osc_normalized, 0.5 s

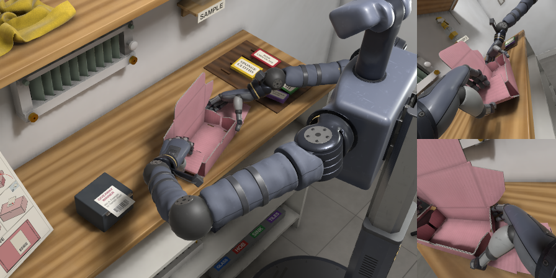R 480 -93 897, -1 79 -62, 100 2 0, 96, tips 16 -17 120, 22 113 120, 5 113 122, -12 106 121, -27 104 103. L 462 149 942, 10 -45 -89, -19 87 -46, 42, tips 15 -18 124, 21 -75 125, 4 -76 125, -13 -76 121, -28 -78 109. Base. Camera -165 1223 2268, 33 -63 -70, -87 -50 5

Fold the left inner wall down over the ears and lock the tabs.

[0.000, 0.000, 0.000, 0.000, 0.000, 0.000, -1.00, 0.000, 0.000, 0.000, 0.000, 0.000, 0.000, 0.000, 0.000, 0.000, 0.000, 0.000, 0.000, 0.000, 0.000, 0.000, -0.004, -0.012, -0.081, -0.599, -0.124, -0.075, 0.12, 0.000, 0.000, 0.000, 0.000, 0.000, 0.000, 0.000, 0.000, 0.000, 0.000, 0.000, 0.000, 0.000, 0.000, 0.000, 0.000, 0.000, 0.000]
